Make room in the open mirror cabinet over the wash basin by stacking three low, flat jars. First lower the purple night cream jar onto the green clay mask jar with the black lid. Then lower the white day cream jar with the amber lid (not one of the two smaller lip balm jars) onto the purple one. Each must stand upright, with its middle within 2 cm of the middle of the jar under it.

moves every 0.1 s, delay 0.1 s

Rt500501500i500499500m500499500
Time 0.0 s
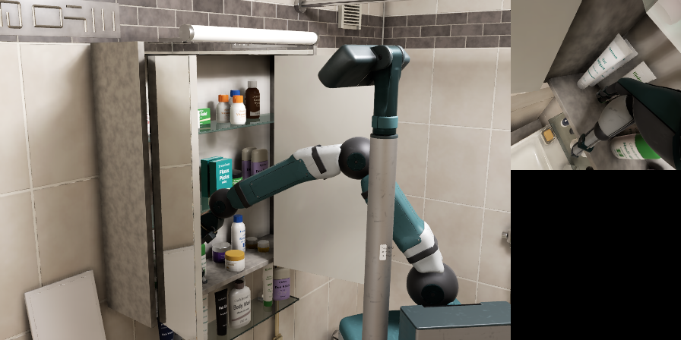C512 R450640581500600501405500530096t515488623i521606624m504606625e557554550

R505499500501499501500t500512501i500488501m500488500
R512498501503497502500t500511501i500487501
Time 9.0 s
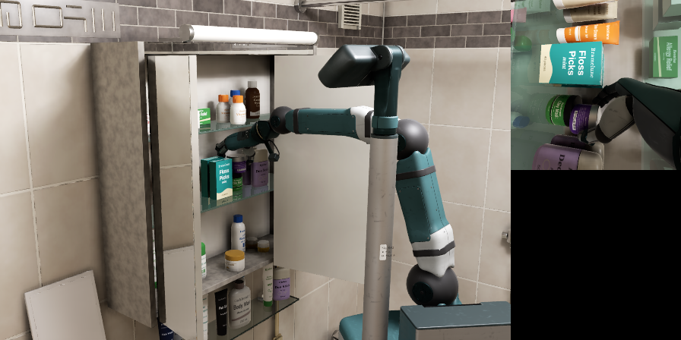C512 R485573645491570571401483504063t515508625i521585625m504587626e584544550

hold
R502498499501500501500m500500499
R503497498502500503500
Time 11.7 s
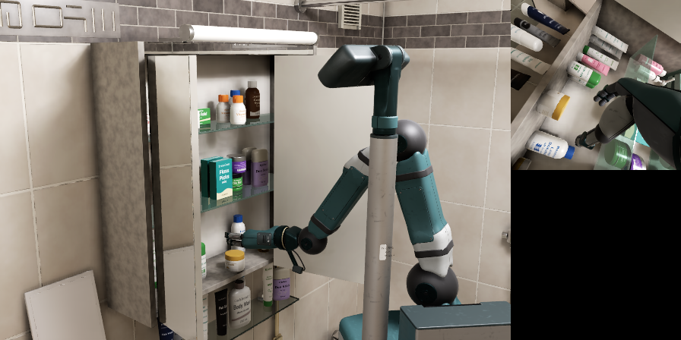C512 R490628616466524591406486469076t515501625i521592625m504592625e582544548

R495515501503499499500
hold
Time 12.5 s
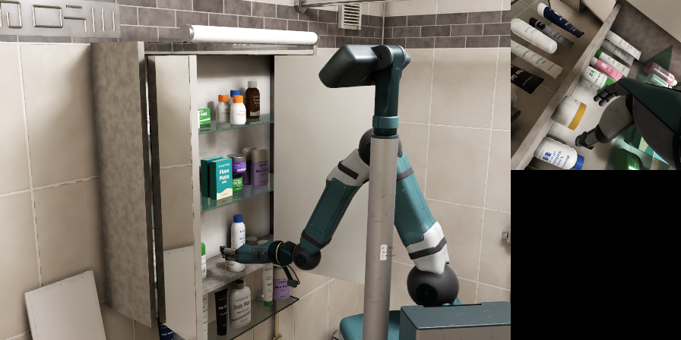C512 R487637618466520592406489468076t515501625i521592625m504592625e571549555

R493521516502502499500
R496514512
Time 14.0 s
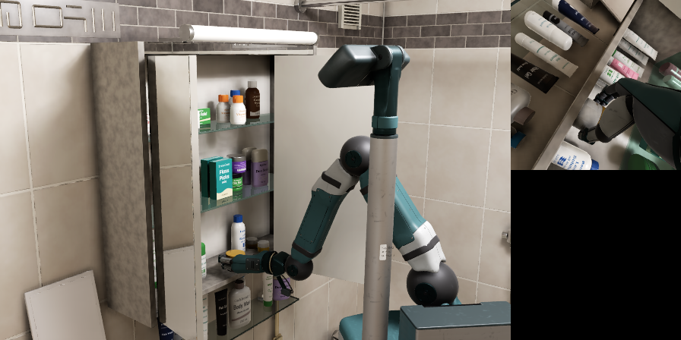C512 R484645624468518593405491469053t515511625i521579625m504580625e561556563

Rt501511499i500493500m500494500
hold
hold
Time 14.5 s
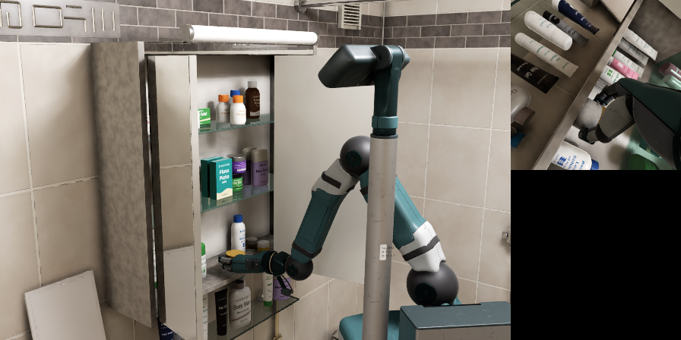C512 R484645624468518593405491469052t515511624i521578626m504580626e561556563

R510469497
R517461495500501500500
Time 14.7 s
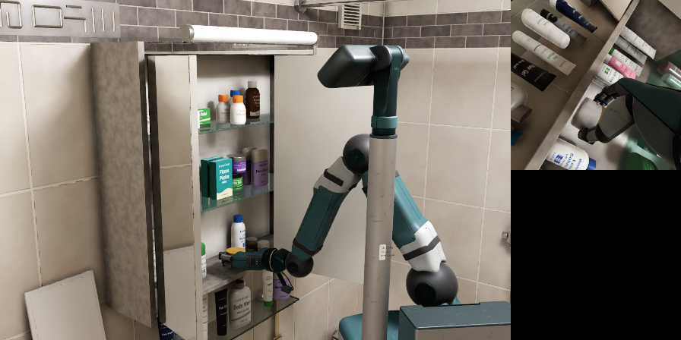C512 R485642624468518593405492469052t516511624i521578626m504579626e564554561

R523456493
R526453492500502500500
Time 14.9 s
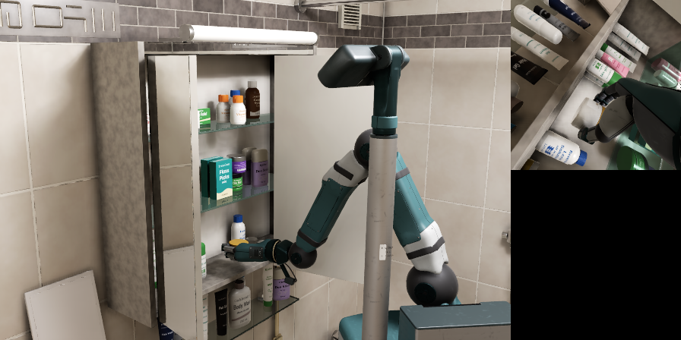C512 R488634623469518593405492470052t516511624i521578626m504579626e571549556

R527452491
R527453490
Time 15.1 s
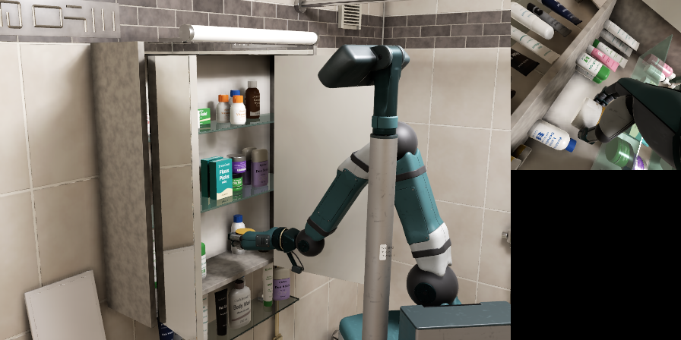C512 R493625621470518594405492471052t516511624i521578626m504579626e581545550

R525453490500502500500
R522451493t499511499
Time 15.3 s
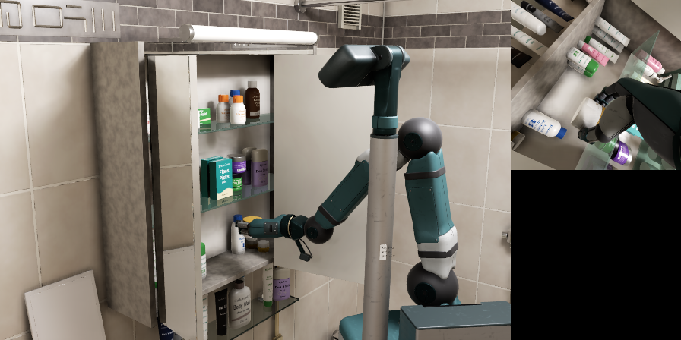C512 R498615619471518594404492472052t516511624i521578626m504579626e592542542

R515449500500502501500
R506448506
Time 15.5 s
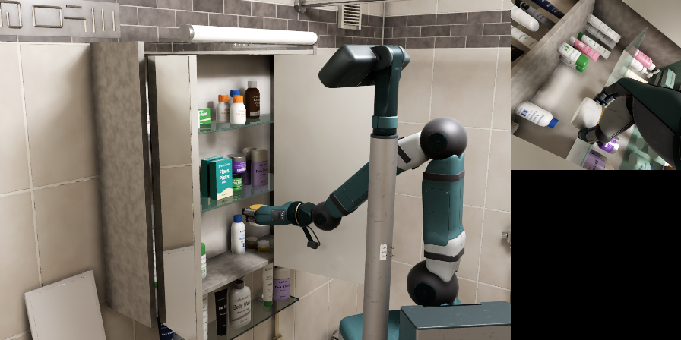C512 R503605617472518594404492473052t516511624i521578626m504579626e603542534

R497451513500502500500
R491454518500502500500
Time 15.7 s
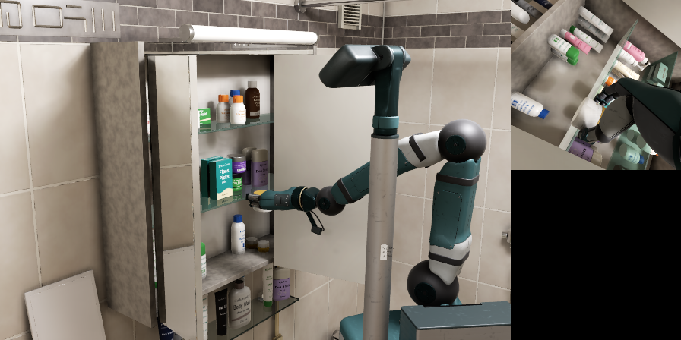C512 R505595618473518595404491474052t515511624i521578626m504579626e609542530

R487455520501502500500
R486453521501502500500
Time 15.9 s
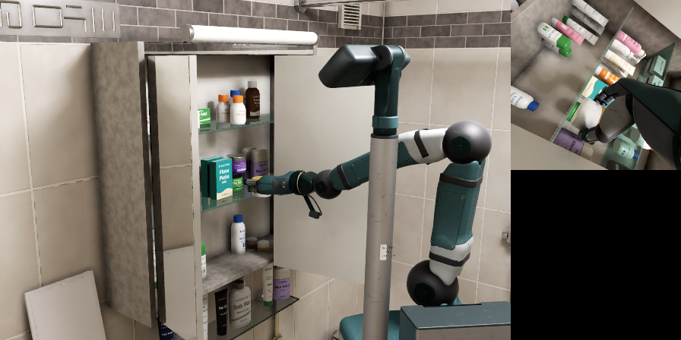C512 R503585621474518595403491475052t515511624i521578626m504579626e610543529

R487453521
R488456520500502500500
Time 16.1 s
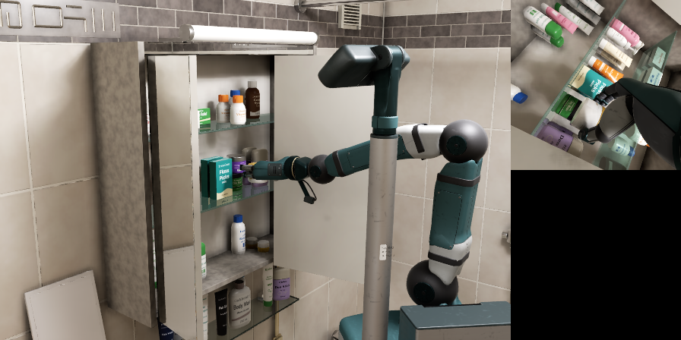C512 R500576625475517595403491477052t515511624i521578626m504579626e608542530

R488467518
R488479516500501501500
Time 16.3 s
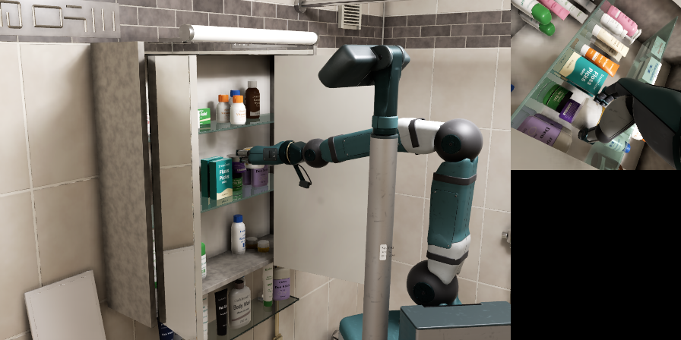C512 R498566630477518596403492478052t515511624i521578626m504579626e606542532

R492490510
hold
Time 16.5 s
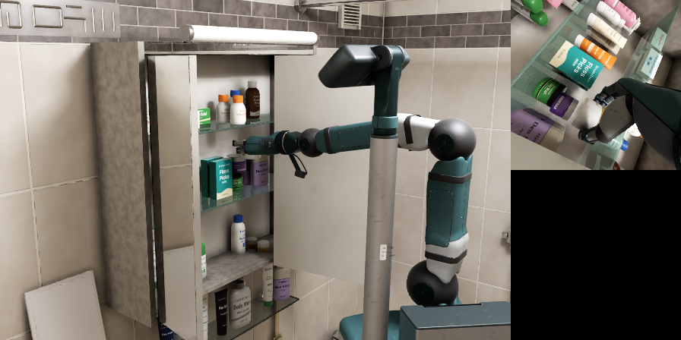C512 R495562633477518596403491479052t515511624i521578626m504579626e603542534

hold
hold
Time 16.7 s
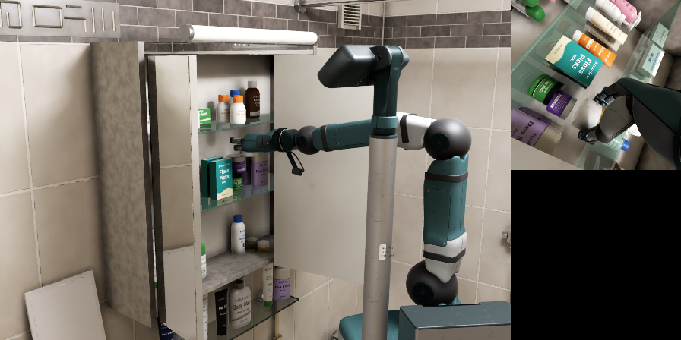C512 R494561634478518596403491479052t515511624i521578626m504579626e602542535

hold
R495499506
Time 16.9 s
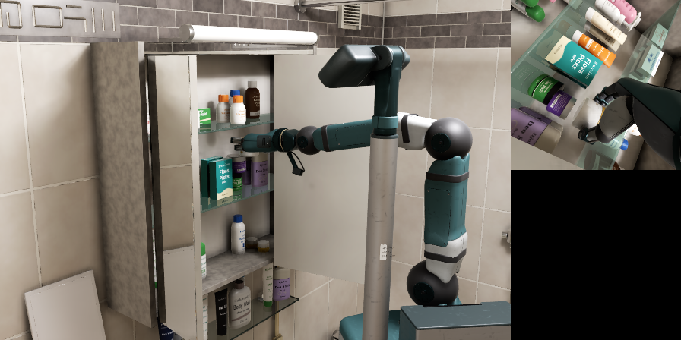C512 R495561634478518596403491479052t515511624i521578626m504579626e602542534

R489497512
R483498520500501500500
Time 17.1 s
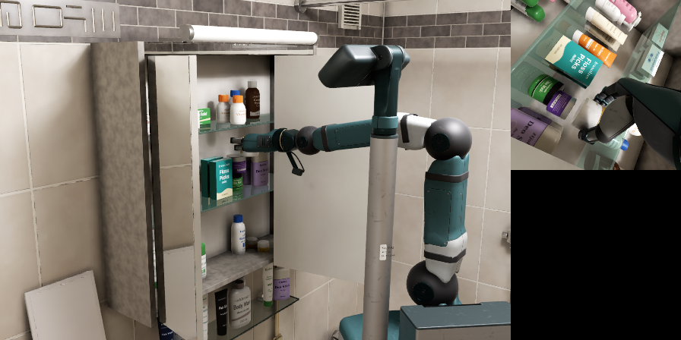C512 R494560635478517596403491479052t515511624i521578626m504579626e602542535

R479500524
R481502522
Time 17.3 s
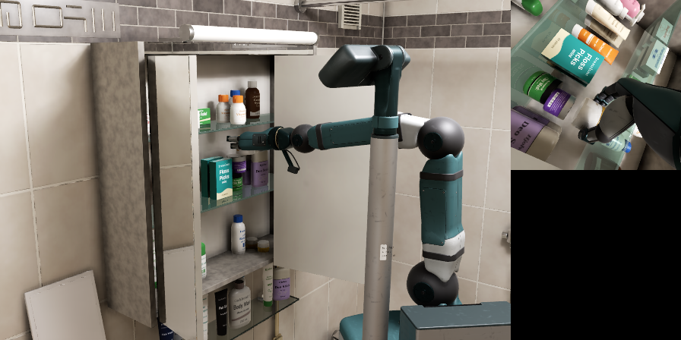C512 R491560639478518596403491480052t515511624i521578626m504579626e598542538

R485504517501501500500
R492506510
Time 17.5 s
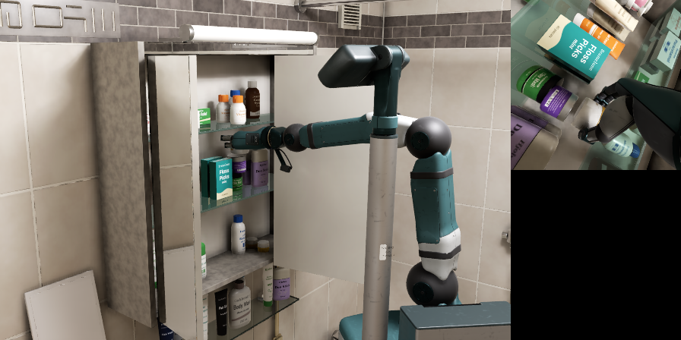C512 R487560644479518596402491480052t515511624i521578626m504579626e593542542

R496507505
R498505501500500500500
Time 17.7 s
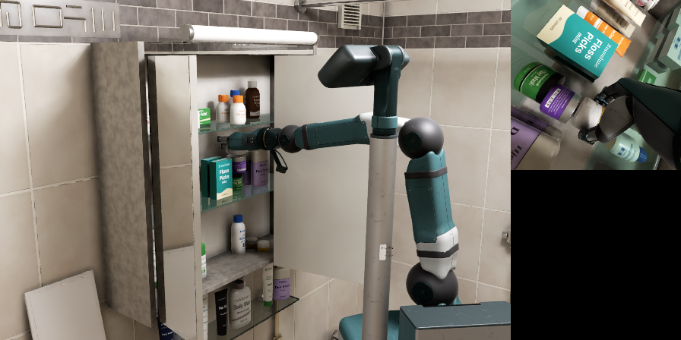C512 R485562646479517596402491481052t515511624i521578626m504579626e590543545

R499504500t499509499i500495499m500496499
Rt500503500i500498500m500499500
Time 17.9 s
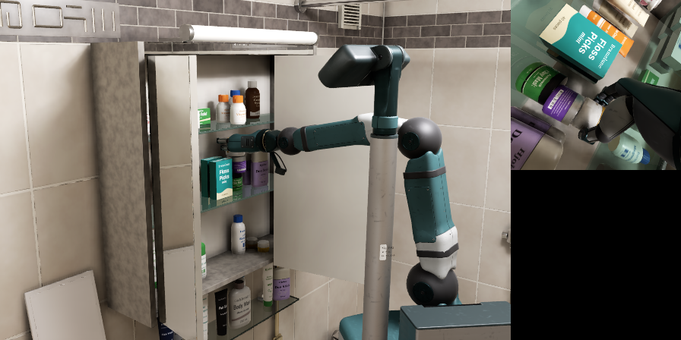C512 R484563647479517596402491481052t515511624i521578626m504579626e590543545

Rt500499500i500501500m500501500
Rt501497500i500504500m500503500
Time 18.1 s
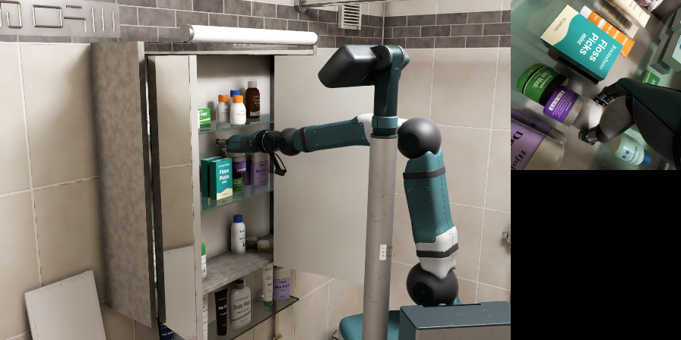C512 R484563647479517596402491481054t515510624i522578626m504580626e590543545

Rt500495500i500505500m500505500
Rt500490500i500513500m500512500
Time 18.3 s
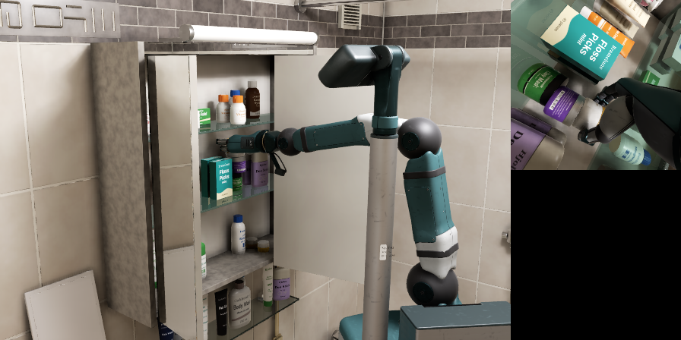C512 R484563647479517596402491481057t515509624i522580626m504582626e590543545

Rt500494500i500510500m500509500
Rt500497500
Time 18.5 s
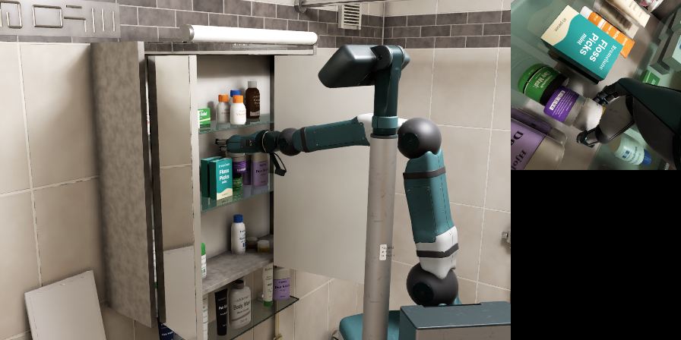C512 R484563647479517596402491481069t515503625i522587626m504588626e590543545

Rt500501500
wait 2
R503498493500499500500
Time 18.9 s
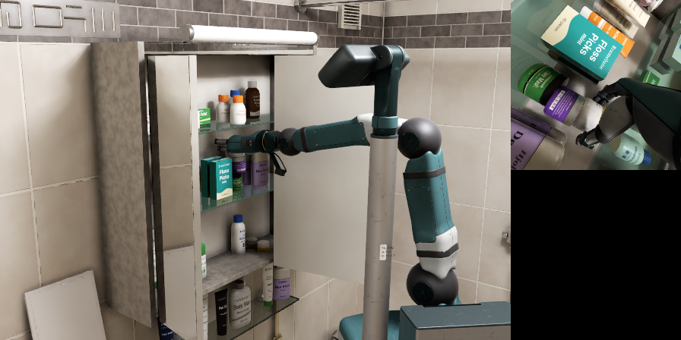C512 R484563647479517596402491481073t515503624i522591626m504591626e590543545

R506496484
R512494473499497498500
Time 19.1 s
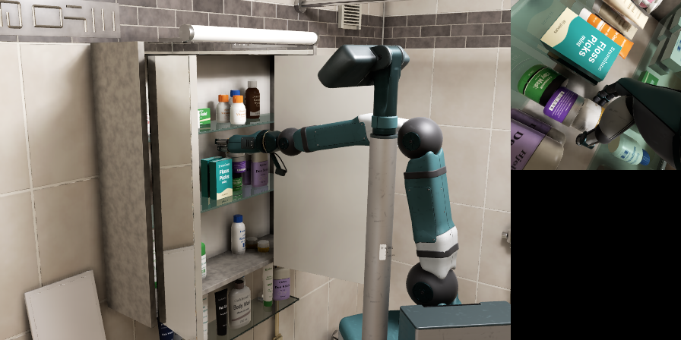C512 R484563646479517596402491480073t515503624i522591626m504591626e590543545

R517493466498497495500
R521494464495497491500
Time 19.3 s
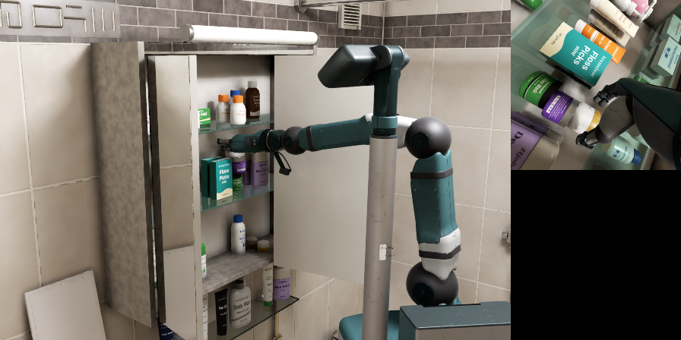C512 R487562639477518596403493478073t515503624i522591626m504591626e594542541

R522496466492497488500
R521498471490498487500
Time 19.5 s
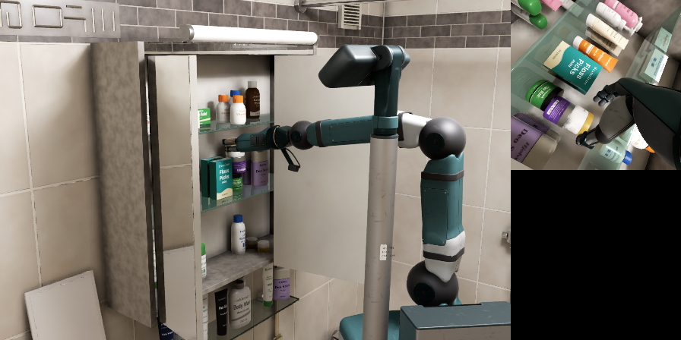C512 R491561631476524594403499476073t515503624i522591626m504591626e600542537

R518499476489498486500t500493500i500506500m500506500
R516501479488499486500t500492500i500508500m500508500
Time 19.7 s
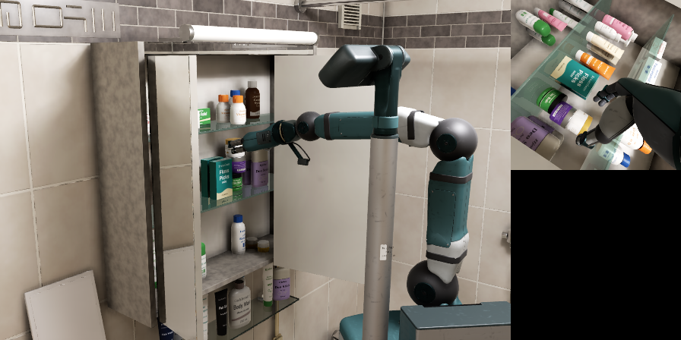C512 R495561627477530593403504475073t515503624i522591626m504591626e604542533

R515502481488499486500t500493500
R515502482490499487500
